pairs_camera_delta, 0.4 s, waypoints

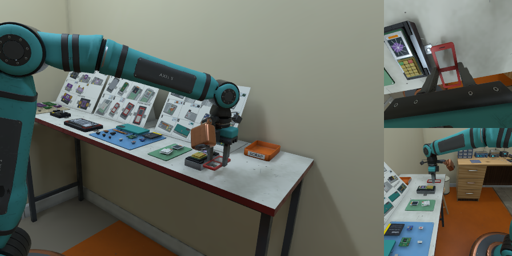R 85 108 887, -5 96 28, 81 20 -55, 47. Base. Camera 392, 6 -96 -27

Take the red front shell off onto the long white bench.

position x=+0 y=+36 z=+5 rotation rx=+0.0 ry=+0.0 rz=+0.2 grip=-10 | base forward=+0 left=+0 turn_left=+0.0
